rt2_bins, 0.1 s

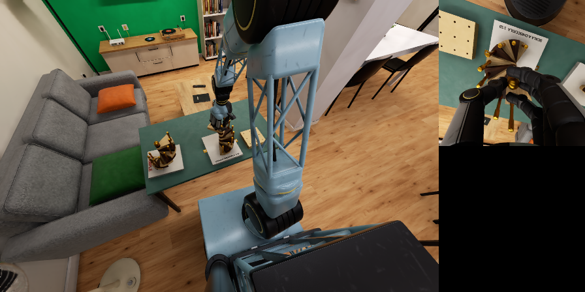R 580 21 976, 0 0 -100, -36 93 0, 20, tips 0 -20 177, 30 -2 169, 0 23 176, -30 -2 169. Base. Camera 9 185 1638, 54 -14 -83, -25 -97 0

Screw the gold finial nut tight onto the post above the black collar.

0 128 128 128 128 128 92 247 128 128 128 128 128 128 128 128 128 128 128 128 128 128 128
